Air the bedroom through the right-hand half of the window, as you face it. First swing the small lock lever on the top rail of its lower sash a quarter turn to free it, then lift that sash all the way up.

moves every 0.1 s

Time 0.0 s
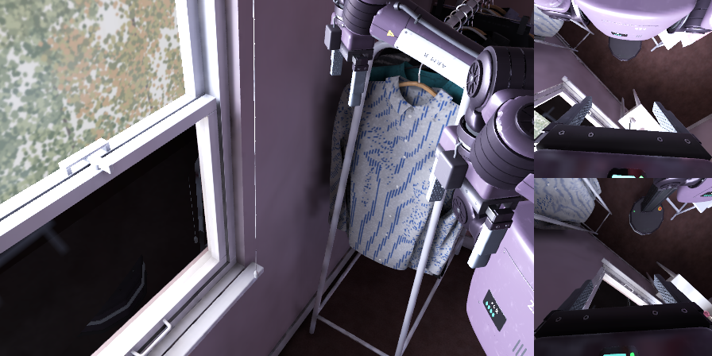C539 R539613453500600500516500401110e600589401 L562613359500600500516500401110e611589296

R502499499500500500460 L502500499
R500499500501499500460
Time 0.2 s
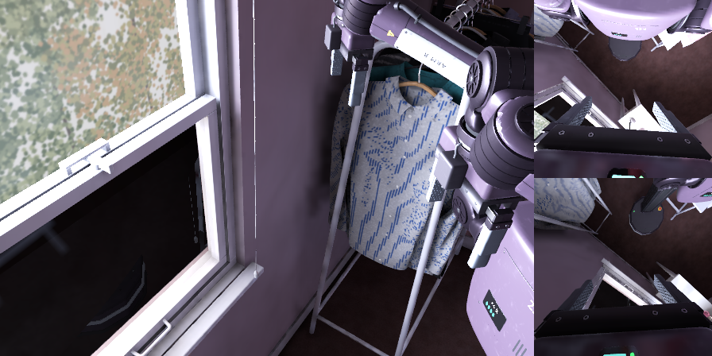C539 R539613453500600500516500401110e600589401 L562613359500600500516500401110e611589296

R498499501503498499460
R493499502505496499500
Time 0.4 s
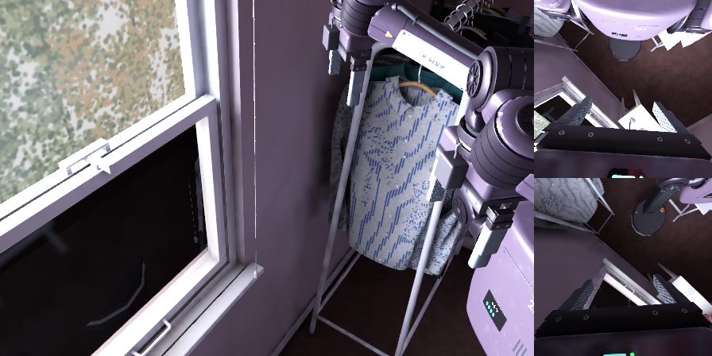C539 R538613454501600503518503402101e599590401 L563613359500600500516500401110e611589296

R487498504508493499460
R481497506511491498460 L501499499
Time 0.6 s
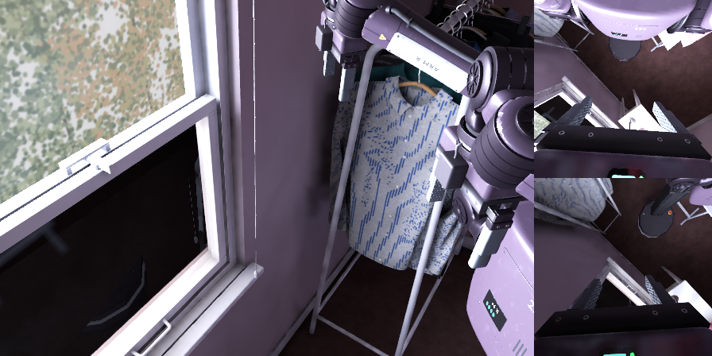C539 R535613455502600508523507403079e597590401 L563613359500600500516500401110e611589296

R476497506513489499460
R472497506514488500460
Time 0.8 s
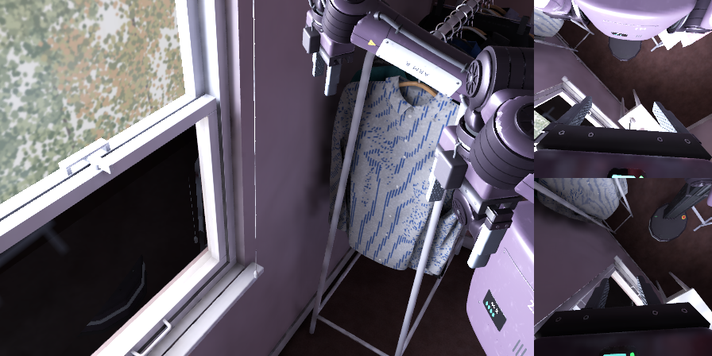C539 R528612457502598521533519408043e593591400 L562613359500600500516500401110e611589296

R471496506514488501460
R470496506514487502464
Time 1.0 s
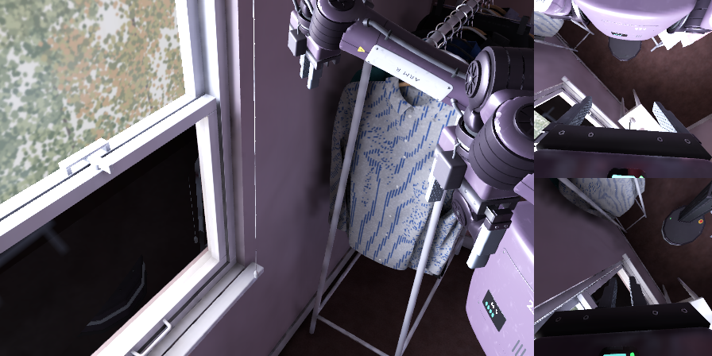C539 R522611458500596529540526412022e590592400 L562613359500600500516500401110e611589296

R468497505513487503500
R470498503512488504500
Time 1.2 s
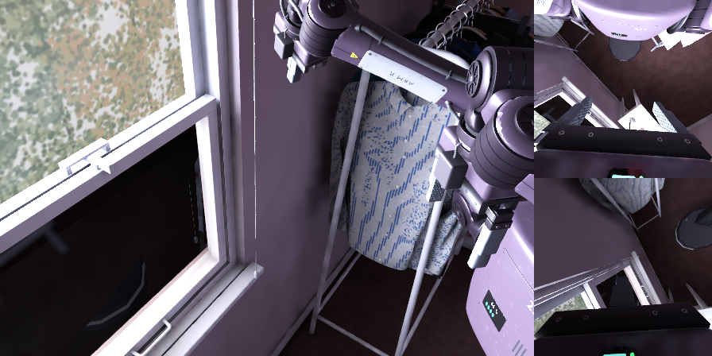C539 R515611459495592538548535420000e588593401 L562613359500600500516500401110e611589296

R475499502509490504500
R478499502508491504500e505497505
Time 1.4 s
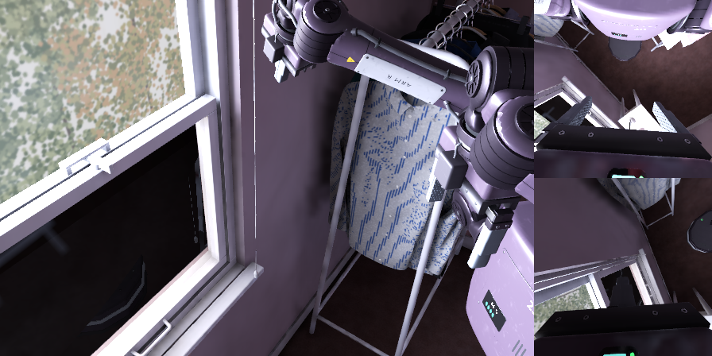C539 R507611460488589545554544428000e588592403 L562613359500600500516500401110e611589296

R476500502508490504500e513495502
R472501499508488506500e509497500
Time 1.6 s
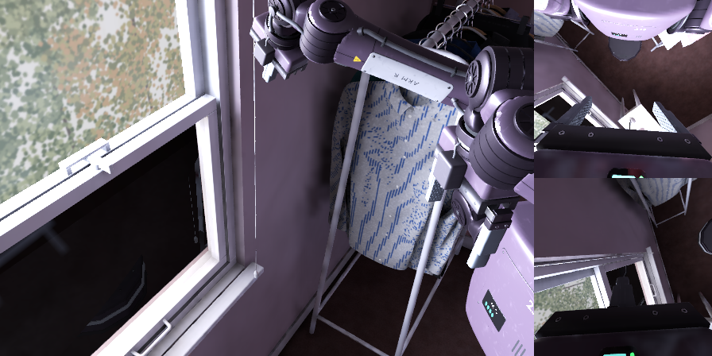C539 R501611461482585549558550436000e591591403 L562613359500600500516500401110e611589296

R469503496508487507500e502499500
R464505494507486508500e497501499
